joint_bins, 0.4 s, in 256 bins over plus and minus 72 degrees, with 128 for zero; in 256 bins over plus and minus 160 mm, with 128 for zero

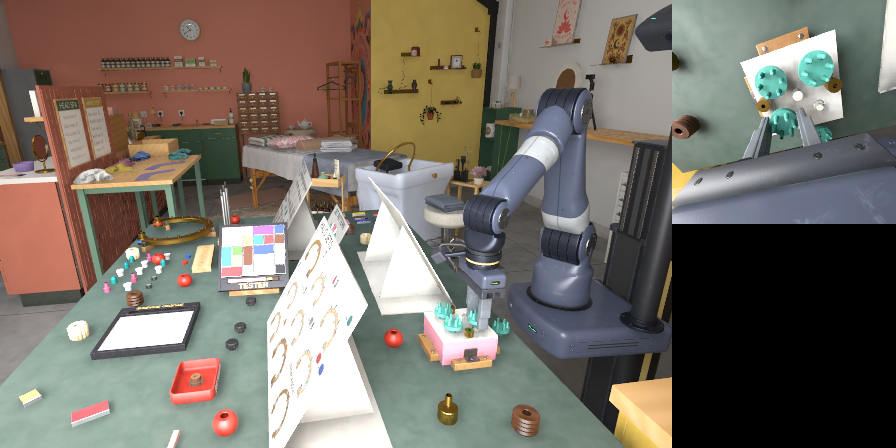R joints -37 27 89 0 64 33, 404 259 85, 0 0 -100, 7 -100 0, 36. Torso joints 411. Base. Camera 736 997 547, -6 -95 -31, -100 7 -3

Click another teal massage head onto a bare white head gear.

128 129 129 128 126 128 61 128 128 128 128
